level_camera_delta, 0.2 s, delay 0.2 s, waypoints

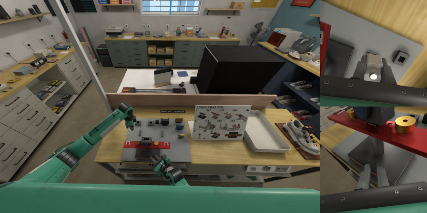R -46 779 244, -60 50 63, 73 0 69, 14. L -214 709 441, 0 100 1, -20 -1 98, 29. Base. Head 1 47. Camera 849, 0 73 68, 100 0 0

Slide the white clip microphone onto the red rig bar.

R500500500499500500500 L497487474500534501471 B500500500 E500500
